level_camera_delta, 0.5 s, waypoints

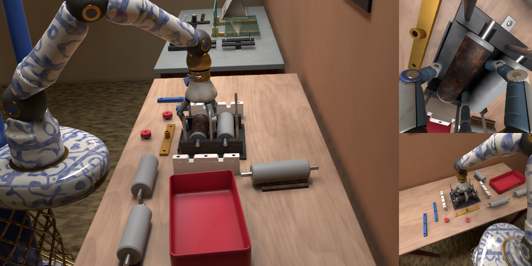R -24 572 1198, 0 100 0, 100 0 -5, 83, tips 0 -49 147, 43 25 147, -43 25 147. Base. Camera 627, -3 44 90, 100 6 0

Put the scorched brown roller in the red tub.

R500508501499501499499t500500500i500499500m500500500 B500500500
